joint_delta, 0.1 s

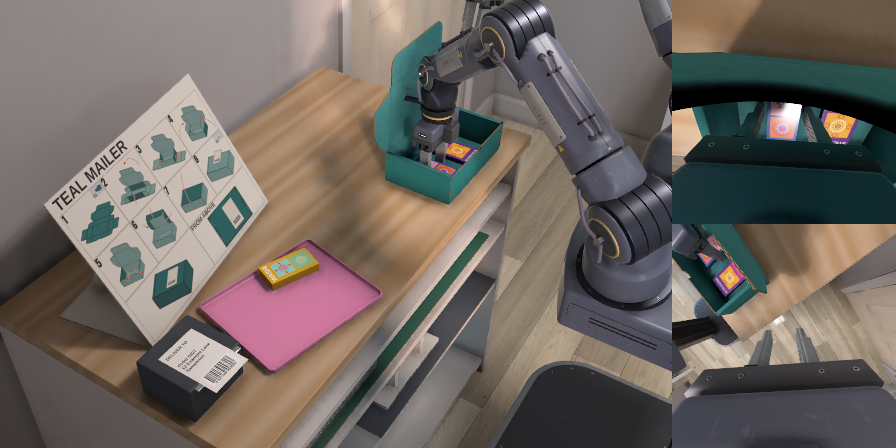R joints 3 41 -16 60 5 78 -75, 578 -309 186, 0 25 -97, 86 -50 -12, 34. L joints -30 63 -7 77 -15 50 37, 514 -33 20, 0 0 -100, -1 -100 0, 56. Torso joints 514. Base. Camera -83 1233 1040, 42 -63 -65, -83 -55 0

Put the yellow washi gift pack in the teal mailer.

R500499500502500499500500 L493475502498503528498500 B500500500
